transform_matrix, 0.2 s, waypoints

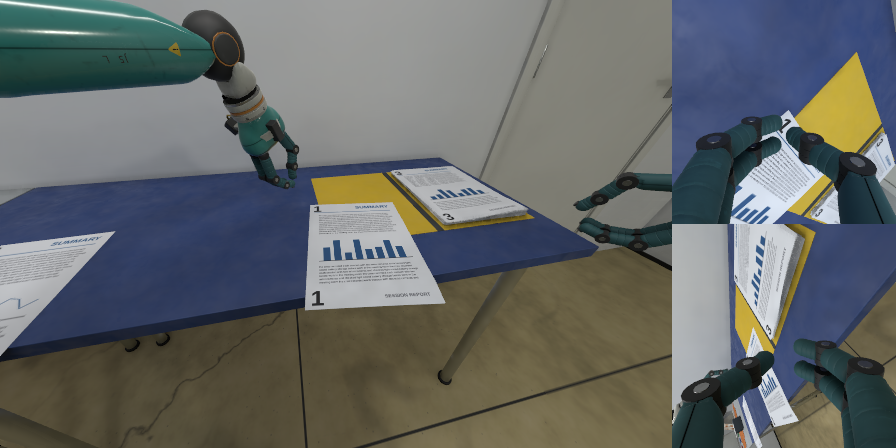R 495 -405 844, 61 56 -55, -39 -39 -83, 17, tips 0 -18 145, 12 17 146, -12 17 146. L 645 101 844, 36 -24 -90, 77 -48 43, 3, tips 0 11 145, 12 -10 147, -12 -10 147. Base. Head 0 35. Camera 196 0 1036, 82 0 -57, 0 -100 0
right matrix: 0.687 -0.388 0.615 0.495 -0.727 -0.391 0.564 -0.405 0.022 -0.834 -0.551 0.844; gripper: 0.017; thumb: 0.000 -0.018 0.145; index: 0.012 0.017 0.146; middle: -0.012 0.017 0.146
left matrix: 0.534 0.767 0.356 0.645 0.846 -0.478 -0.237 0.101 -0.012 0.428 -0.904 0.844; gripper: 0.003; thumb: 0.000 0.011 0.145; index: 0.012 -0.010 0.147; middle: -0.012 -0.010 0.147
base: 0.000 0.000 0.000
head: 0.000 0.611

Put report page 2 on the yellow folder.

right matrix: 0.686 -0.388 0.615 0.495 -0.727 -0.392 0.564 -0.406 0.022 -0.834 -0.551 0.844
left matrix: 0.534 0.767 0.356 0.645 0.845 -0.478 -0.238 0.102 -0.012 0.428 -0.904 0.844; gripper: 0.004; middle: -0.012 -0.009 0.146
base: -0.019 0.031 -0.014
